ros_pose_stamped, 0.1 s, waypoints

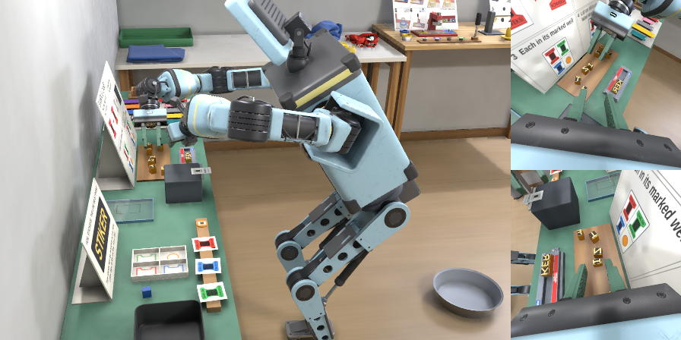R 592 -157 866, -2 71 -70, 100 3 0, 33. L 509 -1 940, 29 -67 -68, -92 -40 0, 33. Base. Camera 529 1625 1672, -14 -88 -46, -99 15 2
right_pose: {position: {x: 0.5919, y: -0.1567, z: 0.8664}, orientation: {x: -0.642, y: -0.663, z: -0.270, w: 0.276}}
right_gripper: {position: 0.0333}
left_pose: {position: {x: 0.5086, y: -0.0012, z: 0.9405}, orientation: {x: 0.767, y: -0.502, z: 0.333, w: 0.219}}
left_gripper: {position: 0.0332}
base: {forward: 0.0000, left: 0.0000, turn_left: 0.000}

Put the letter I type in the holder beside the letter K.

right_pose: {position: {x: 0.5945, y: -0.1537, z: 0.8572}, orientation: {x: -0.643, y: -0.662, z: -0.270, w: 0.275}}
left_pose: {position: {x: 0.5081, y: -0.0020, z: 0.9398}, orientation: {x: 0.767, y: -0.503, z: 0.333, w: 0.219}}
base: {forward: -0.0003, left: 0.0007, turn_left: 0.000}
